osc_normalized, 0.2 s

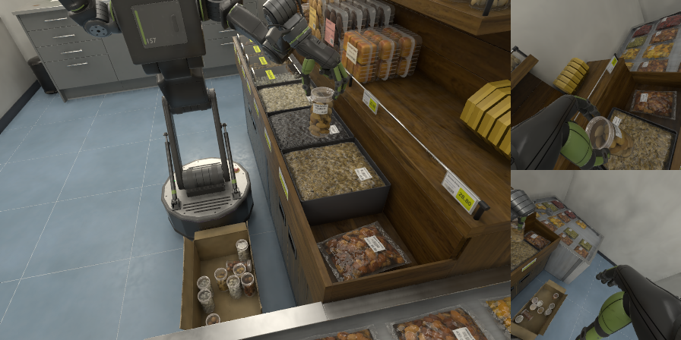R 361 14 1314, 0 0 -100, 100 0 0, 96, tips 15 -12 123, 21 106 124, 4 106 125, -13 107 122, -28 104 102. L 609 426 1048, 3 5 -100, -55 -83 -6, 55, tips 15 -12 124, 24 -81 126, 6 -82 125, -10 -43 56, -22 -42 51. Camera 1291 162 1419, -75 8 -66, 17 98 -8

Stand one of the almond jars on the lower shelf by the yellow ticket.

[-0.001, 0.002, 0.000, 0.000, 0.000, 0.000, -1.00, 0.000, 0.000, 0.000, 0.000, 0.000, 0.000, 0.000, 0.000, 0.000, 0.000, 0.000, 0.000, 0.000, 0.000, 0.000, -0.085, 0.272, 0.096, 0.006, 0.005, 0.167, 0.18, 0.000, 0.000, 0.000, 0.000, 0.000, 0.000, 0.000, 0.000, 0.000, 0.000, 0.000, 0.000, 0.000, 0.000, 0.000]
